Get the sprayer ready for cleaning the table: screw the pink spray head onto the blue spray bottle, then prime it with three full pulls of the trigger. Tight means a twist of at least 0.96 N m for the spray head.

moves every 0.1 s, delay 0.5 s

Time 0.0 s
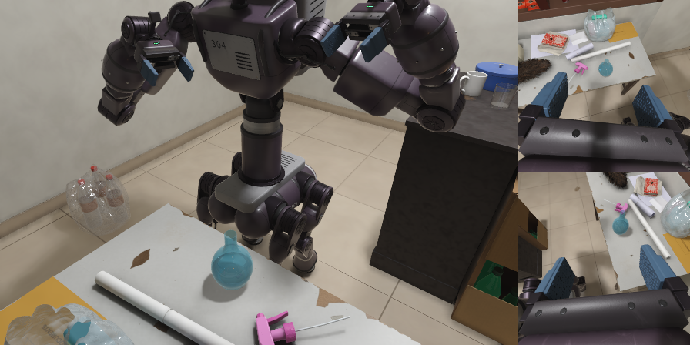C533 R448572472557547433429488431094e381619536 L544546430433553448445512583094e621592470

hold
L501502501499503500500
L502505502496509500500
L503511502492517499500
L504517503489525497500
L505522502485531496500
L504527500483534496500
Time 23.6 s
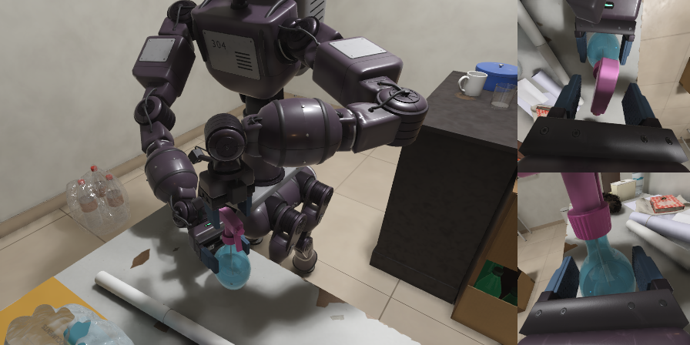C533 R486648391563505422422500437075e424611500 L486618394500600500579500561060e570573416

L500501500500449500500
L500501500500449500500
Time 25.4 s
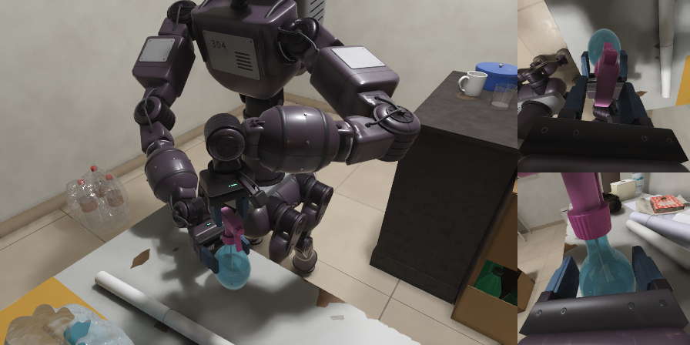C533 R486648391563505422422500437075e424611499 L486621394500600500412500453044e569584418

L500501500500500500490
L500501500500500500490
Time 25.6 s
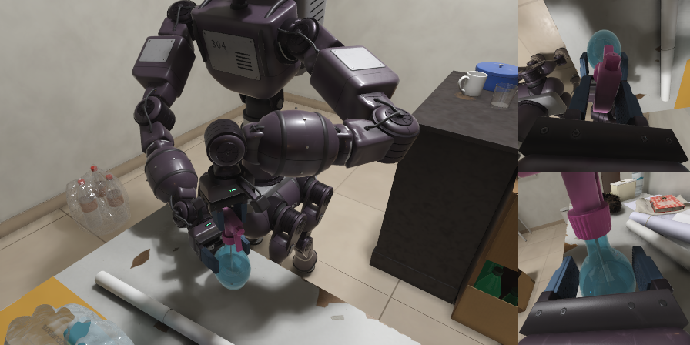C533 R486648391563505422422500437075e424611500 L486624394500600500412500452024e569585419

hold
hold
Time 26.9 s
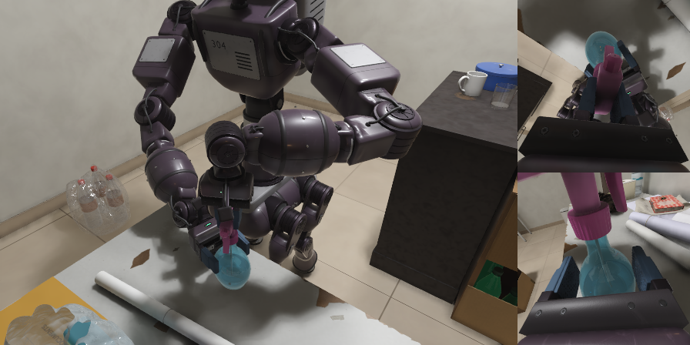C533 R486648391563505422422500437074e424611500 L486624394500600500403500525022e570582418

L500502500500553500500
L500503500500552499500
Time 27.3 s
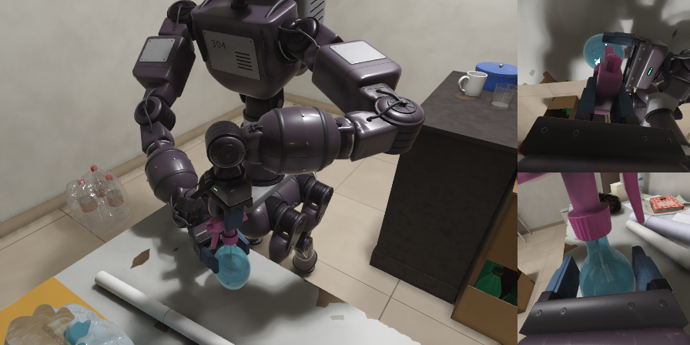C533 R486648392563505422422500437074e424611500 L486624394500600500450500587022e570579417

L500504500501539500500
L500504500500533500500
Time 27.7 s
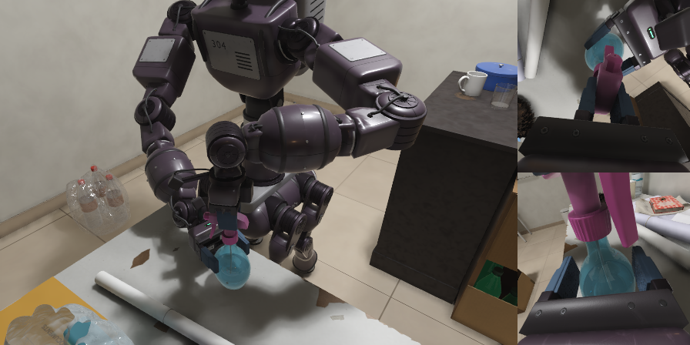C533 R486648392563505422422500437074e424611500 L486624394500600499526501597022e570576417

L500505501500516499500
R501502500
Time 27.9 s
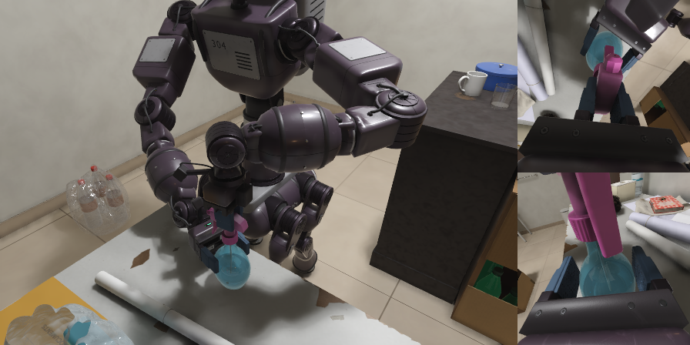C533 R486648392563505422422500437074e424611500 L486624394500600500561500580022e570575416

hold
hold
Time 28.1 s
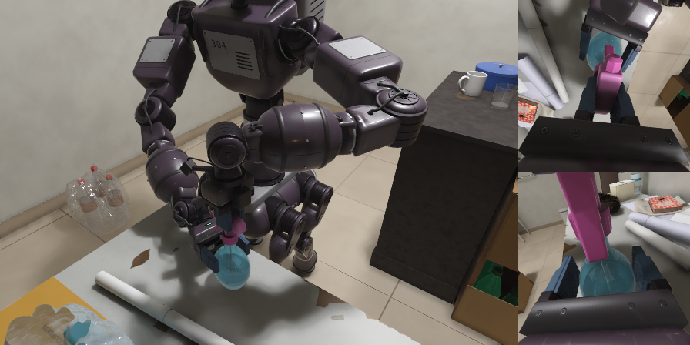C533 R486648392561505421421500439074e424612500 L486624394500600500575501567022e570574416

L501504501501505500508
R501502500501496500510 L501504501501504500525
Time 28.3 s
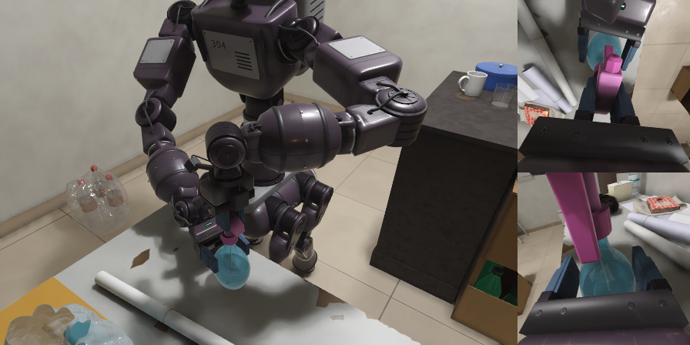C533 R486648392560505420420500440074e424613501 L486624394500600500579501561022e570574416

R501502500501496500505 L501503501500503499500
R501502500500496500518 L500501501500502499533
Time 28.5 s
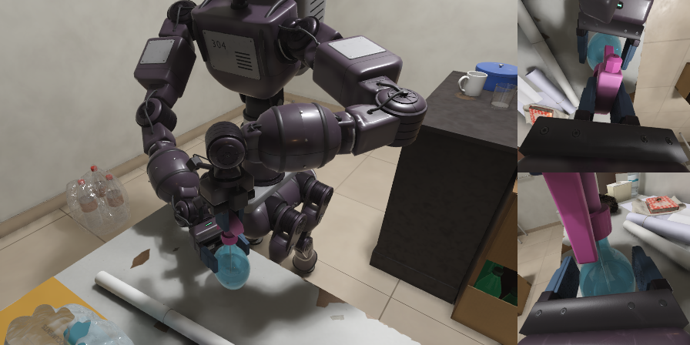C533 R486648392560505420420500440074e425613501 L485624394500600500581500559022e570574416

R500501501 L500494500500501500500
R499500503500498500516 L501487500
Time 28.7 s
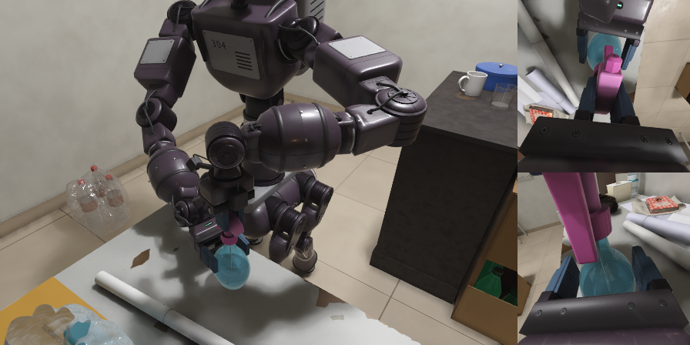C533 R486648391560505420420500440074e425613501 L485624394500600500581501559022e570574416

R495497507 L502482502500499501500
R491498512 L502480503499497502500
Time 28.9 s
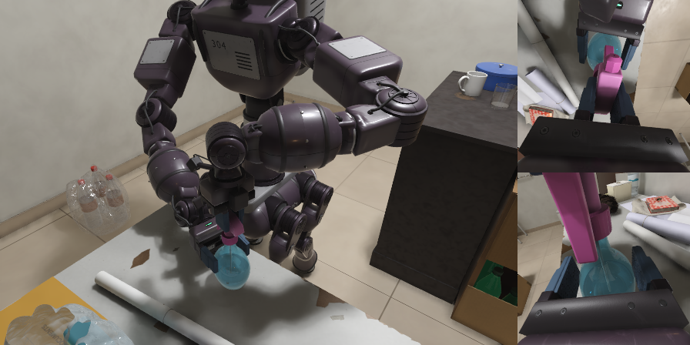C533 R486648391560505420420500439074e424613501 L486625394500600500581500559030e570574416

R484498517501499500500 L505485505497490504500
R479497521500498500500 L509491508496481507507
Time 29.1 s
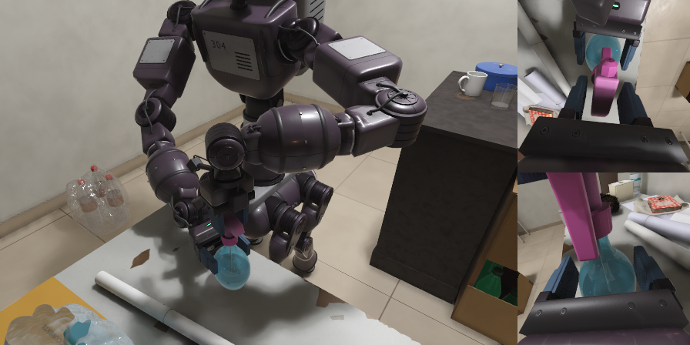C533 R486648391562505421421500438083e424612500 L486624394500600500581500558052e570574416

R472496522500497500500 L511497510495474512500
R466495520500497500500 L511501511495470515512
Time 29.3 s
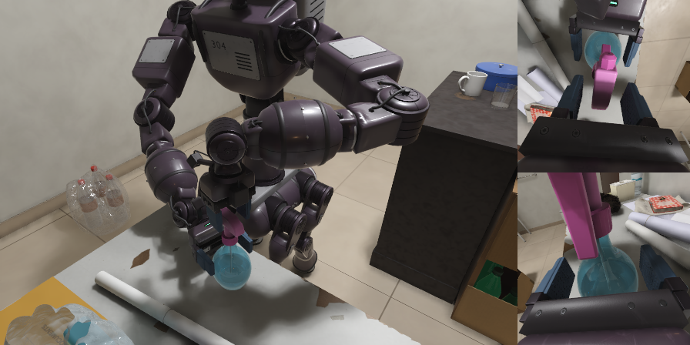C533 R486648392563505422422500437094e423612500 L486621395500600500581500558055e571573416

R460494514500496500500 L510505512496468517500
R458493508500496500500 L509507511497468518505
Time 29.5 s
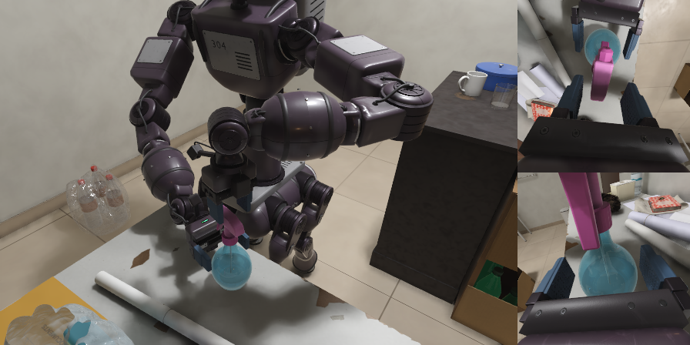C533 R483647395563505422422500437094e419613502 L487616395498600498579503561055e572571416

R459492502500496500500 L507510510499468520500
R462492499500496500500 L505513509500469521500e523502517
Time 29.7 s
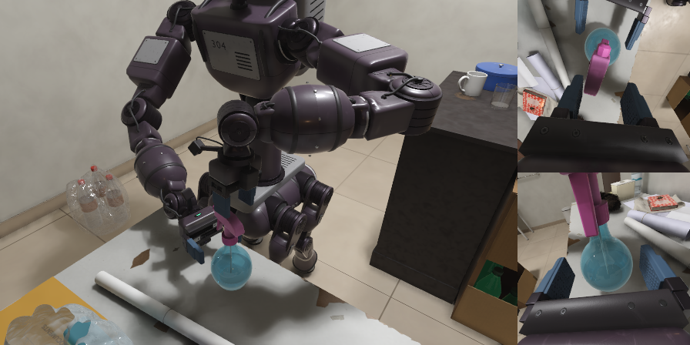C533 R476646401564505424424500436094e408614508 L490615398489599492562513577061e580567420

R470493497500497500500 L502515507502470522500e520511516
R480496497 L500516505504471523500e517519516
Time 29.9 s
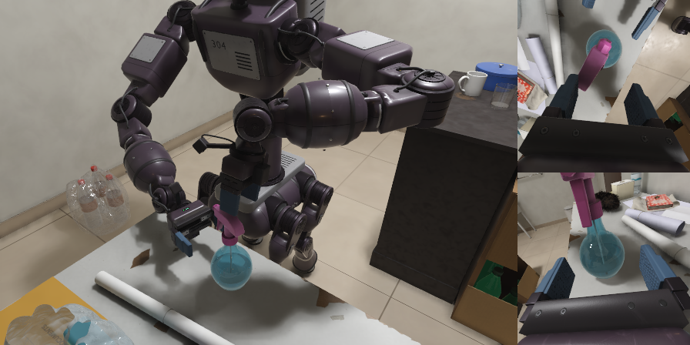C533 R468644405566505425425500434094e399612510 L492616400480597485540522589067e587565423

R491499499 L496517502505472524500
L493516499505474524500
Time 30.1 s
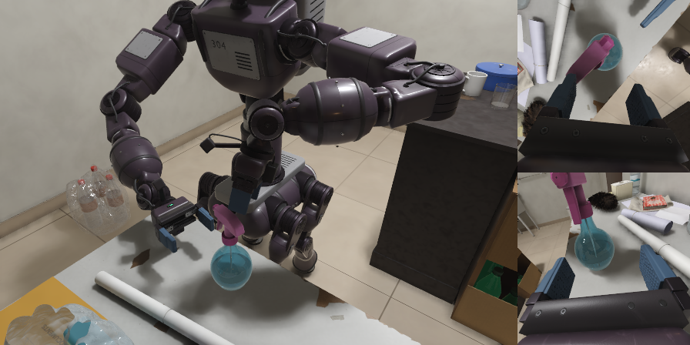C533 R461643406568505427426500432094e395609511 L493617402473594480520526594072e590564425

R500501500 L492516496505479521500
L491514494504485516500
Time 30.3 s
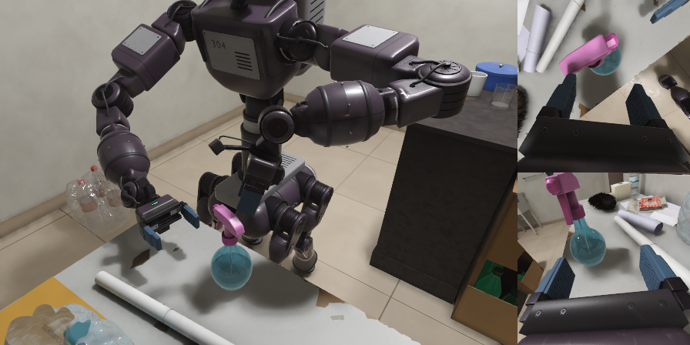C533 R452641405570505429429500430094e389602510 L494621404461587471487526596072e597566431

L492510495502492509500
L494506497501497503500
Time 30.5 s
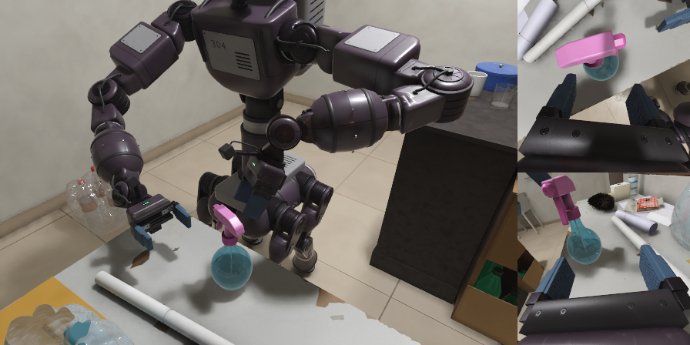C533 R449640405570505429429500430094e388601510 L494623404455583466468520593072e599568432

hold
hold
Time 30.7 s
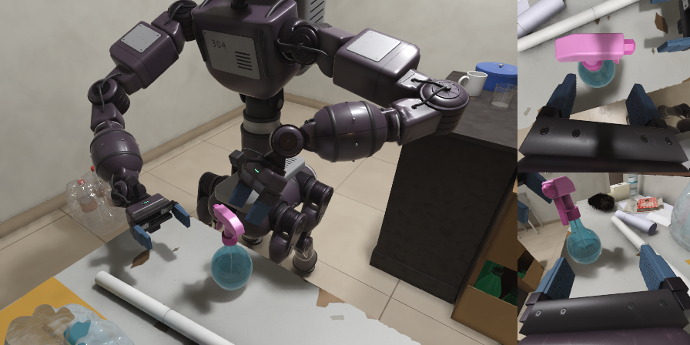C533 R449640405570505429429500430094e388601510 L492627404448575460449509585072e601577436

hold
L499502498
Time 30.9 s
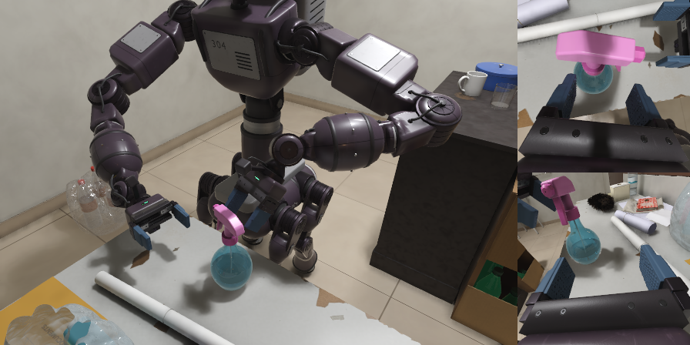C533 R449640405570505429429500430094e388601510 L490630402444571457440501580072e601588440

L498504495
L495507493500499500500
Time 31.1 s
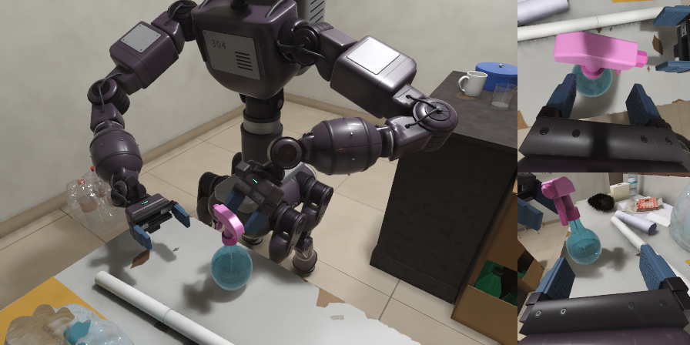C533 R449640405570505429429500430094e388601510 L489631402444571457439500579072e600589440

L493510492
L492512491
L491512491500500500497
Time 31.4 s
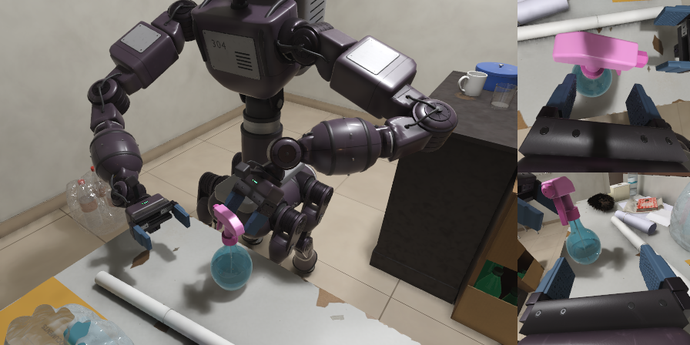C533 R449640405570505429429500430094e388601510 L489631402444571457439500579072e600590440

L492511494
R500500500 L494508495
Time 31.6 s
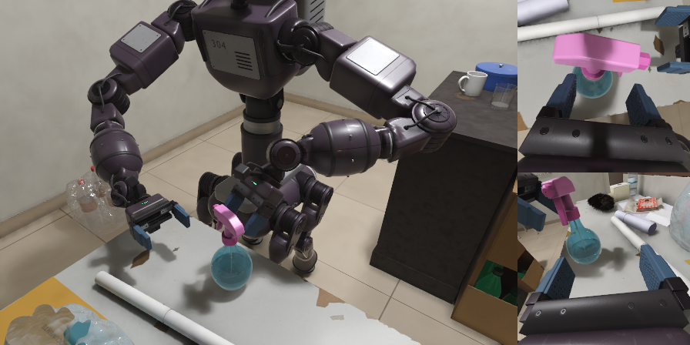C533 R449640405570505429429500430094e388601510 L489631401444571457439500579072e600590440

L496504497499500501495
hold
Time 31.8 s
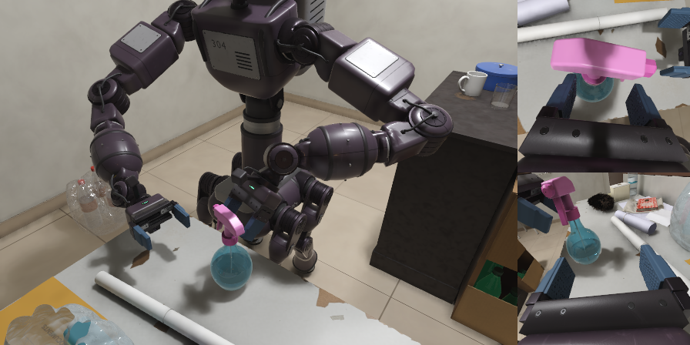C533 R449640405570505429429500430094e388601510 L487634399444571456438500579072e598593439

L500501500
hold
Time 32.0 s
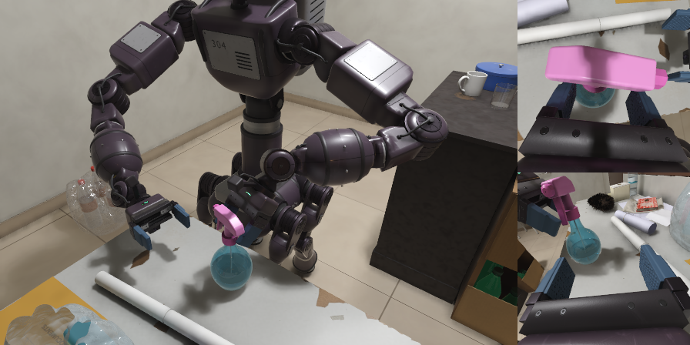C533 R449640405570505429429500430094e388601510 L485636397444571457438500579072e595596438

hold
hold
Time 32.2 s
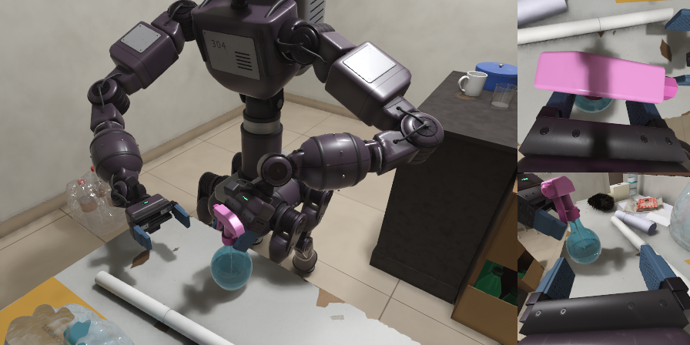C533 R449640405570505429429500430094e388601510 L484638396444571457438500579069e594598438

hold
hold
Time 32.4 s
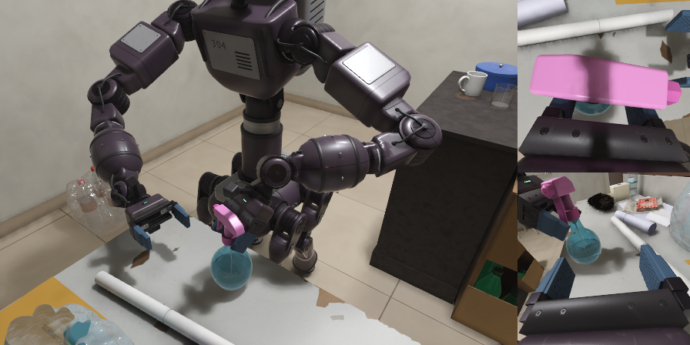C533 R449640405570505429429500430094e388601510 L484638396444570456438500579067e593598439

L502500498500500500488e501495498
L503500496500500500471
L503500496
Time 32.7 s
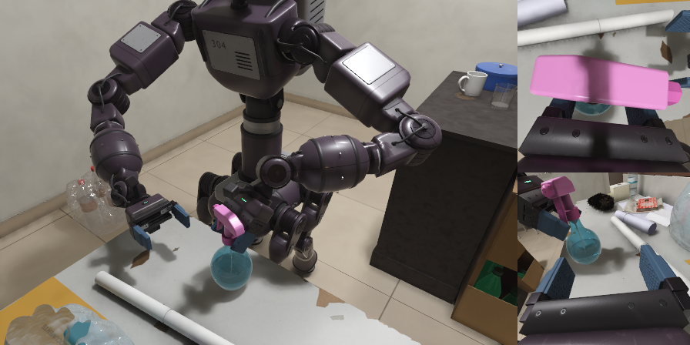C533 R449640405570505429429500430094e388601510 L483638396444570456438500579067e593599439

L502501498
L501501499
hold
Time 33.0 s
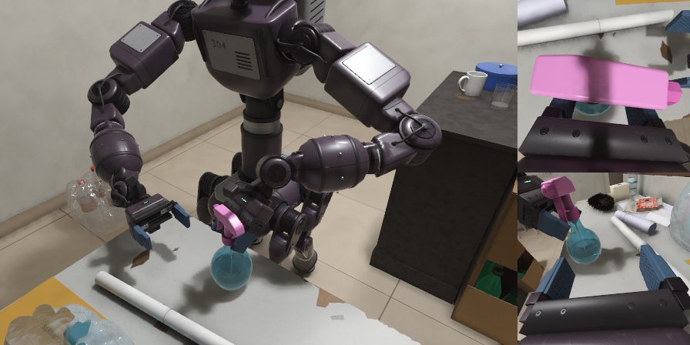C533 R449640405570505429429500430094e388601510 L484638396444570456438500579067e594598438

hold
hold
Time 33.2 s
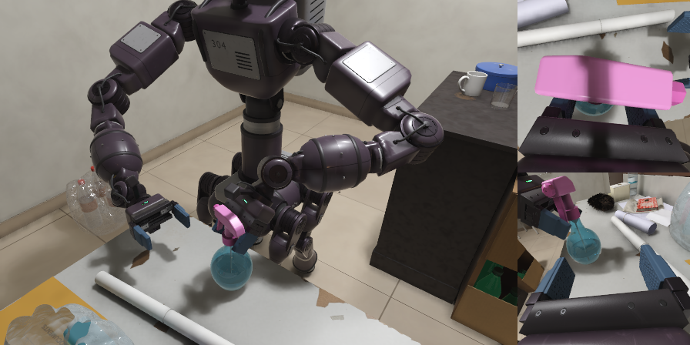C533 R449640405570505429429500430094e388601510 L484638395444570456438500579066e594597438

hold
L499501502501500500510
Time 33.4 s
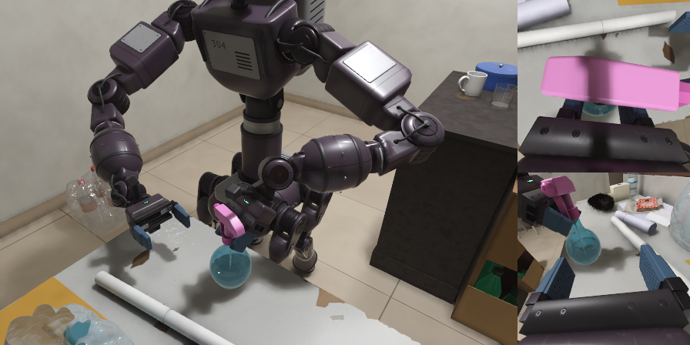C533 R449640405570505429429500430094e388601510 L485638394444570456438500579046e594597438

L497501503501500500514
L497501504
